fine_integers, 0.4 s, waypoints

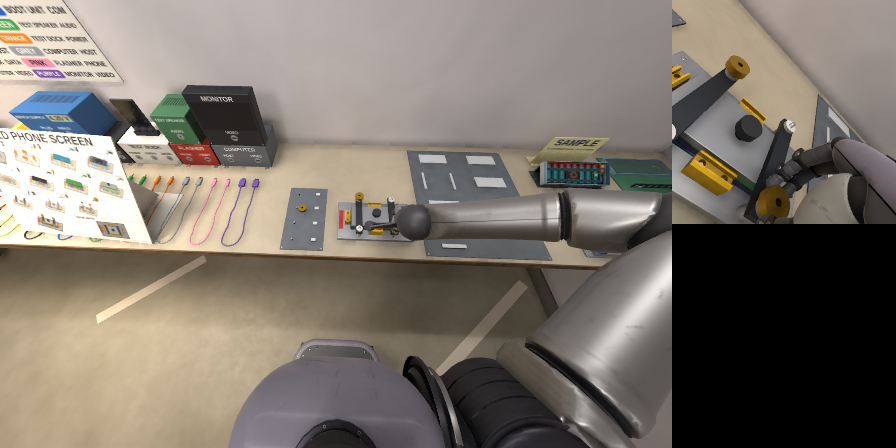R 453 -149 60, 0 0 -100, 97 -23 0, 19, tips 9 24 104, 21 54 105, 5 57 105, -8 34 52. Base. Head 2 58. Camera 120 2 598, 53 2 -85, 4 -100 0
45286,-14907,6042,-24601,-19455,-15,1875,877,2430,10392,2055,5438,10493,474,5691,10519,-825,3384,5249,0,0,0,427,10101

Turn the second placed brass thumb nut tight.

45262,-15003,6075,-25674,-18062,21,342,1727,4832,9490,1857,4497,10195,490,4389,10017,-825,3386,4994,-15,0,-2,434,10097
